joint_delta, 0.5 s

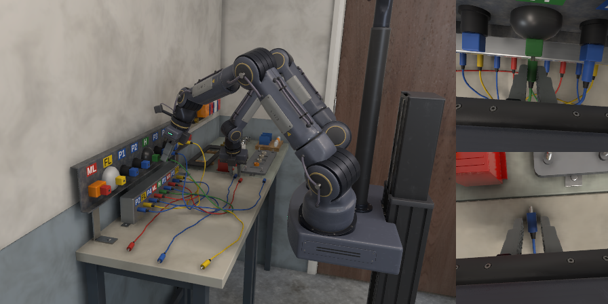R joints -4 41 -13 107 -57 43 129, 447 -332 24, 0 -41 -91, -100 -2 1, 24. L joints -29 49 -3 74 -35 49 44, 615 3 174, 40 0 -91, 0 -100 0, 12. Torso joints 515. Base. Camera 81 1189 571, 24 -93 -28, -96 -26 3

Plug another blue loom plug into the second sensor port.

R503515496495495489506476 L512524505455507514478488 B500500500
